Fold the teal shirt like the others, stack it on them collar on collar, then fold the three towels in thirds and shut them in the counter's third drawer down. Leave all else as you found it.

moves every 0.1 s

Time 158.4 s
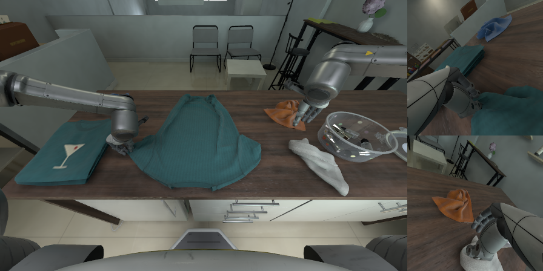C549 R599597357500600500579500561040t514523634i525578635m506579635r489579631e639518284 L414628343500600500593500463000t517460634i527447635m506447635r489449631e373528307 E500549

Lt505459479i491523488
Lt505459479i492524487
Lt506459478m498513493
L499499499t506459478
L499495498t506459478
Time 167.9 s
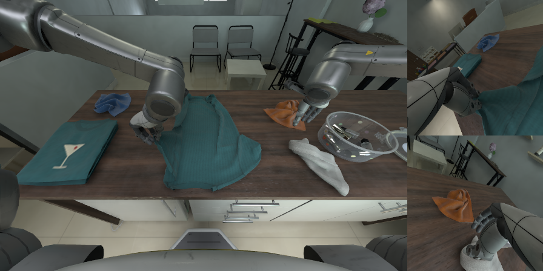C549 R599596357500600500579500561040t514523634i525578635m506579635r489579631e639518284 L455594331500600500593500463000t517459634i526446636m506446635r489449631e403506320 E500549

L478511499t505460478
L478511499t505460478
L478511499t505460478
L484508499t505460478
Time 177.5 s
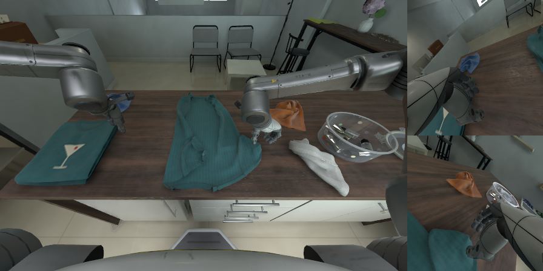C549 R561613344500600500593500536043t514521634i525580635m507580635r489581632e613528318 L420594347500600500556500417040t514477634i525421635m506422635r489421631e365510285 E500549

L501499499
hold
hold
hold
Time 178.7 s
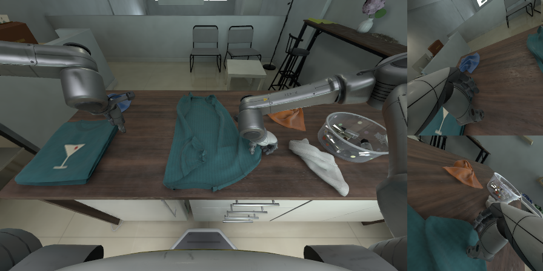C549 R562627340500600500595500531043t514521634i525580635m507580635r489581632e611537321 L420594347500600500556500417040t514477634i525421635m506422635r489421631e365510286 E500549

R501507499
hold
hold
Rt500502500i500498500m500498500r500498500
Rt501505500i500495500m500495500r500495500
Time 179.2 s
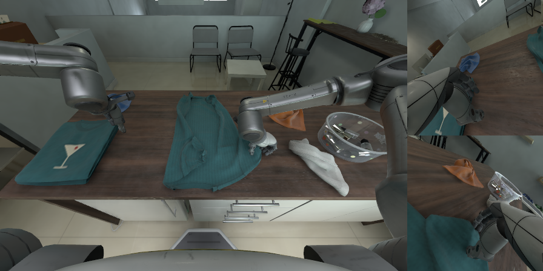C549 R562628340500600500595500531043t514521634i525580635m507580635r489581632e611538321 L420594347500600500556500417040t514477634i525421635m506422635r489421631e365510286 E500549

Ri500495500m500495500r500495500
Ri500495500m500495500r500495500
Rt501504500i500495500m500495500r500495500
Ri500495500m500495500r500495500
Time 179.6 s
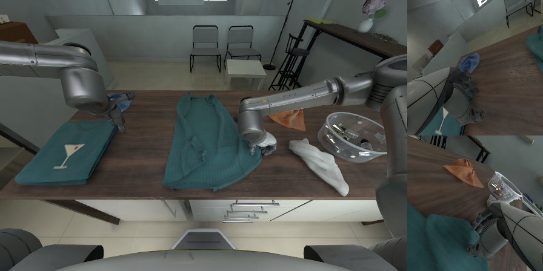C549 R562628340500600500595500531033t514524634i525574636m506574635r489574632e611538321 L420594347500600500556500417040t514477634i525421635m506422635r489421631e365510286 E500549

Rt501504500i500495500m500495500r500495500
Rt501505500i500495500m500495500r500495500
Ri500495500m500495500r500494500
Rt501505500i500494500m500494500r500494500
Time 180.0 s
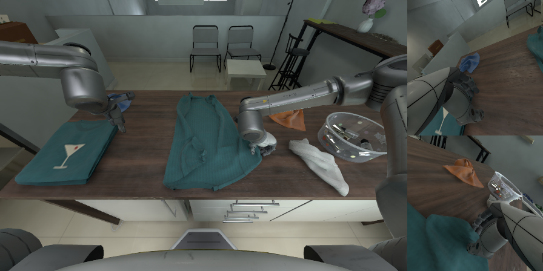C549 R562628340500600500595500531025t515527634i525568636m506568636r489568632e611538321 L420594348500600500556500417040t514477634i525421635m506422635r489421631e365510286 E500549

Rt501505500i500494500m500494500r500494500
Rt501506500i500494500m500494500r500494500
Rt501506500i500494500m500494500r500494500
Rt501506500i500494500m500494500r500494500
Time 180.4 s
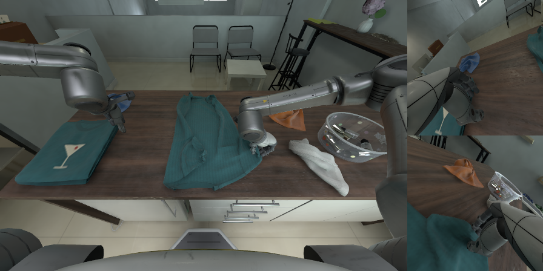C549 R562628340500600500595500531013t515531635i525560636m506560636r489560632e611538321 L420594348500600500556500417040t514477634i525421635m506422635r489421631e365510286 E500549

R501501499t501507500i500493500m500494500r500494500
Rt501507500i500493499m500494500r500494500
Rt501508499m500494499r500495499
Rt501512497i499494498m500496498
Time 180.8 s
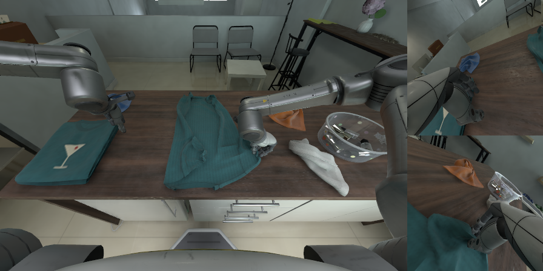C549 R562628340500600500595500531003t516534635i525554636m507554637r489553632e611538321 L420594348500600500556500417040t514477634i525421635m506422635r489421631e365510286 E500549

Rt503528490i496486494m499491495
Rt505541480i494479489m499487492
Rt506544477i493477488m498486492
Rt506543478
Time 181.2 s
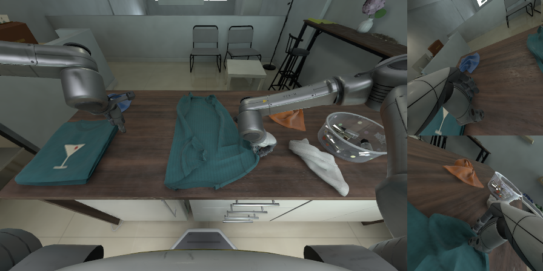C549 R562628340500600500595500531000t517539634i525553635m504552635r489551631e611538321 L420594348500600500556500417040t514477634i525421635m506422635r489421631e365510286 E500549

Rt506541478m501488493
Rt506541478i492475487
Rt506542478m497486492
Rt506542478
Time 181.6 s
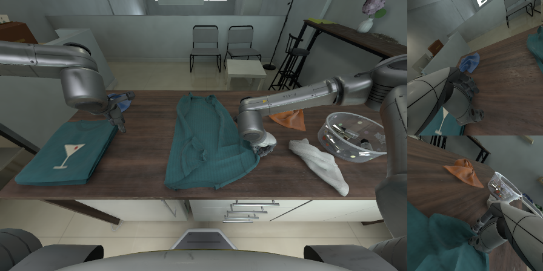C549 R562628340500600500595500531000t517540634i526553636m506553636r489551631e611538321 L420594347500600500556500417040t514477634i525421635m506422635r489421631e365510286 E500549

Rt506542478m499486492
Rt506541478
R501496498t506541478
R501488497t506541478
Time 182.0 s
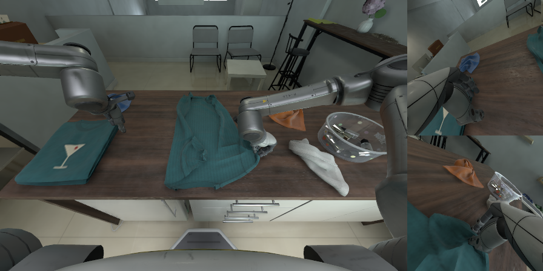C549 R562628340500600500595500531000t517540634i526554636m505552635r489551631e611538321 L420594347500600500556500417040t514477634i525421635m506422635r489421631e365510286 E500549

R499482495t506541478
R495479492t506541478
R491478490t506541478e492486502
R490478490t506541478e488479503
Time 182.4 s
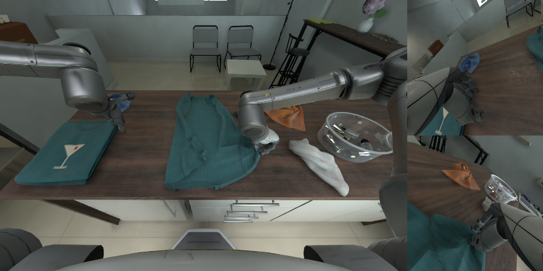C549 R560620338500600500595500531000t517540634i526554636m505552635r489551631e610532321 L420594347500600500556500417040t514477634i525421635m506422635r489421631e365510286 E500549

R487479492t506541478e485479504
R482481495t506541478e481483507 Le502498501
R479482497t506541478e475480508
R477482497t506541478e474480508
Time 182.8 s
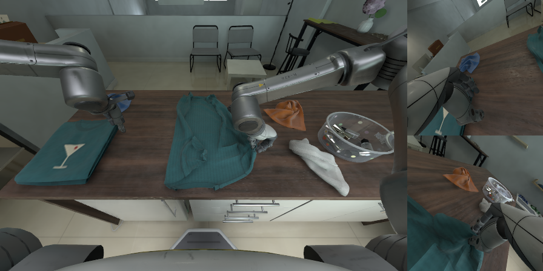C549 R552612335500600500595500531000t517540634i526554636m505552635r489551631e602523323 L420594347500600500557500418040t514477634i525421635m506422635r489421631e365509285 E500549

R477482497t506541478e476486507
R477482497t506541478e475482505
R477485497t506541478e473480504
R477490498t506541478e474488505
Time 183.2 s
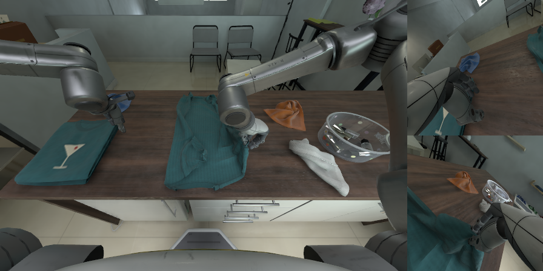C549 R542605335500600500595500531000t517540634i526554636m505552635r489551631e591515325 L420594347500600500557500417040t514477634i525421635m506422635r489421631e365509285 E500549

R477495499t506541478
R478497499t506541478
R478497499t506541478
R477496499t506541478e476496505
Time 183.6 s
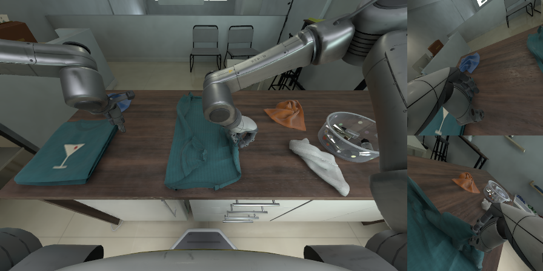C549 R532603335501600500595500531000t517540634i526554636m505552635r489551631e582514328 L420594347500600500557500417040t514477634i525421635m506422635r489421631e366509285 E500549

R477500499t506541478e471492504
R478506499t506541478e470496504
R478511499t506541478
R478513499t506541478
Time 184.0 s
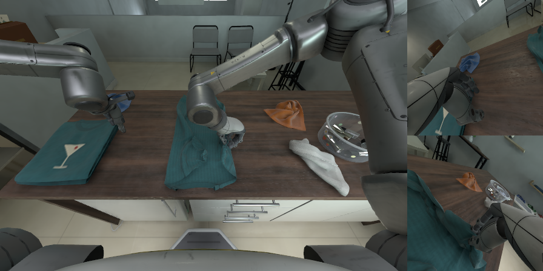C549 R524604335501600500595499531000t517540634i526554636m505552635r489551631e570513330 L420594347500600500557500418040t514477634i525421635m506422635r489421631e366509286 E500549

R478512499t506541478
R478512498t506541478
R479514498t506541478
R481519499t506541478
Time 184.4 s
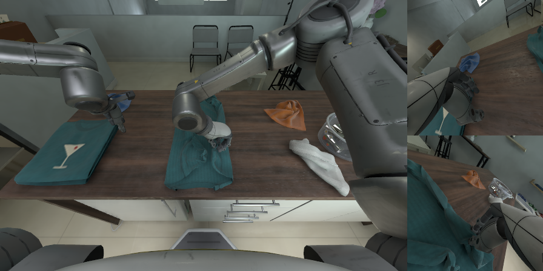C549 R513611334501600500595500531000t517540634i526554636m505552635r489551631e559518333 L420594347500600500556500417040t514477634i525421635m506422635r489421631e366509285 E500549

R483522499t506541478
R484523499t506541478
R488517499t506541478
R494508499t506541478
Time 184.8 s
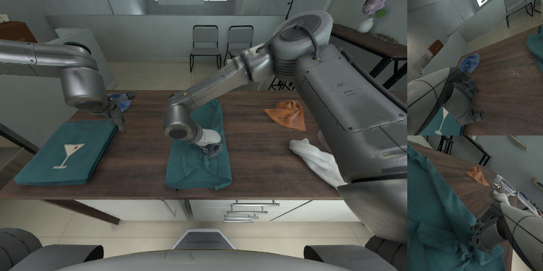C549 R506620335501600500595499531000t517540634i526554636m505552635r489551631e551526334 L420594347500600500557500417040t514477634i525421635m506422635r489421631e366509285 E500549

Rt506541478
Rt506541478
R502499499t506541478
Rt506541478
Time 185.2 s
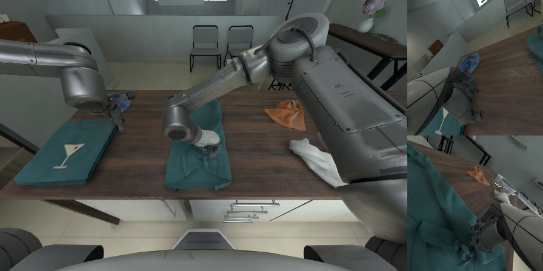C549 R505621335500600500595500531000t517540634i526554636m505552635r489551631e551526335 L420594347500600500556500417040t514477634i525421635m506422635r489421631e366509286 E500549

Rt506541478
R502499499t506541478
Rt506541478
Rt506541478
R501500499t506541478
Rt506541478
